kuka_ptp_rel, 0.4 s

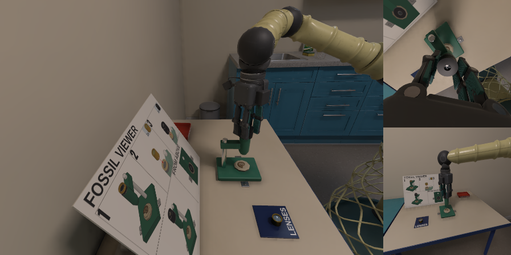R joints 116 24 69 85 -65 -83 -63, 816 -31 169, -1 0 -100, -89 -47 1, 39. Torso joints 475. Camera 1042 437 456, -11 -87 -49, -99 14 -4

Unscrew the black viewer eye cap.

PTP_REL {A1 -3.08, A2 1.01, A3 4.78, A4 0.01, A5 -3.32, A6 -2.91, A7 -45.03}
GRIP(28.3)
